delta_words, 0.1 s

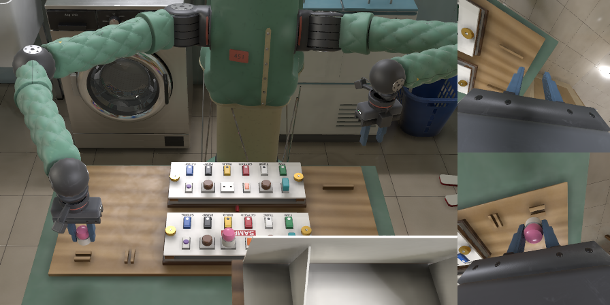R -342 1140 910, 0 100 0, -100 0 -1, 33. L 411 1052 1190, 0 100 0, 96 0 29, 38. Base. Camera 1232, 1 68 73, 100 -2 0

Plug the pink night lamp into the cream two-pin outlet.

R right 41 up 25 away 24 tipaway 0 close 9 L right 0 tipaway 0 B500500500
